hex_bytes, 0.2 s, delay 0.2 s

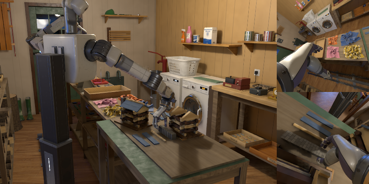R 159 634 1634, 20 97 -11, -90 14 -41, 45, tips 15 17 125, 24 76 125, 7 77 126, -10 40 66, -21 39 60. L -452 74 2067, 0 100 0, -58 0 -82, 96, tips 15 12 123, 21 -106 124, 4 -106 125, -13 -107 122, -28 -104 102. Base. Camera 685, 0 23 97, 100 0 0

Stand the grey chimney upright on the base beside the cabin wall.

7FF803806800800800885800800800800800800800800800800800800800800800800800800800800800000800800800800800800800800800800800800800800800800800800
